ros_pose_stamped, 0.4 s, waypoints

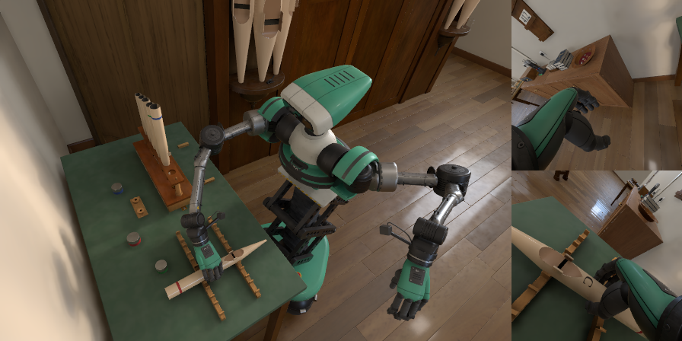R 572 49 45, -1 -2 -100, 10 100 -2, 39, tips 15 18 125, 21 73 125, 4 72 126, -13 72 122, -27 74 109. L 303 537 282, 0 -1 -100, -87 -49 0, 62, tips 15 -9 125, 21 -85 126, 4 -86 125, -12 -86 122, -26 -84 111. Base. Camera 850 509 1093, -50 -51 -70, -75 66 6
right_pose: {position: {x: 0.5716, y: 0.0490, z: 0.0450}, orientation: {x: -0.048, y: -0.999, z: 0.010, w: 0.002}}
right_gripper: {position: 0.0392}
right_thumb: {thumb_x: 0.0152, thumb_y: 0.0183, thumb_z: 0.1247}
right_index: {index_x: 0.0206, index_y: 0.0728, index_z: 0.1254}
right_middle: {middle_x: 0.0044, middle_y: 0.0721, middle_z: 0.1258}
right_ring: {ring_x: -0.0125, ring_y: 0.0718, ring_z: 0.1215}
right_little: {little_x: -0.0275, little_y: 0.0740, little_z: 0.1092}
left_pose: {position: {x: 0.3028, y: 0.5374, z: 0.2823}, orientation: {x: 0.864, y: -0.503, z: 0.004, w: 0.005}}
left_gripper: {position: 0.0617}
left_thumb: {thumb_x: 0.0152, thumb_y: -0.0086, thumb_z: 0.1245}
left_index: {index_x: 0.0209, index_y: -0.0848, index_z: 0.1256}
left_middle: {middle_x: 0.0041, middle_y: -0.0858, middle_z: 0.1253}
left_ring: {ring_x: -0.0124, ring_y: -0.0860, ring_z: 0.1216}
left_little: {little_x: -0.0263, little_y: -0.0837, little_z: 0.1106}
base: {forward: 0.0000, left: 0.0000, turn_left: 0.000}

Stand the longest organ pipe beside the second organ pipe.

right_pose: {position: {x: 0.5718, y: 0.0487, z: 0.0511}, orientation: {x: -0.048, y: -0.999, z: 0.010, w: 0.002}}
right_gripper: {position: 0.0205}
right_thumb: {thumb_x: 0.0182, thumb_y: 0.0554, thumb_z: 0.1127}
right_index: {index_x: 0.0207, index_y: 0.0549, index_z: 0.1203}
right_middle: {middle_x: 0.0044, middle_y: 0.0621, middle_z: 0.1222}
right_ring: {ring_x: -0.0126, ring_y: 0.0668, ring_z: 0.1207}
right_little: {little_x: -0.0275, little_y: 0.0696, little_z: 0.1090}
left_pose: {position: {x: 0.3027, y: 0.5372, z: 0.2824}, orientation: {x: 0.864, y: -0.503, z: 0.004, w: 0.005}}
left_thumb: {thumb_x: 0.0153, thumb_y: -0.0084, thumb_z: 0.1245}
left_index: {index_x: 0.0209, index_y: -0.0839, index_z: 0.1256}
left_middle: {middle_x: 0.0041, middle_y: -0.0856, middle_z: 0.1253}
left_ring: {ring_x: -0.0124, ring_y: -0.0858, ring_z: 0.1216}
left_little: {little_x: -0.0272, little_y: -0.0874, little_z: 0.1089}
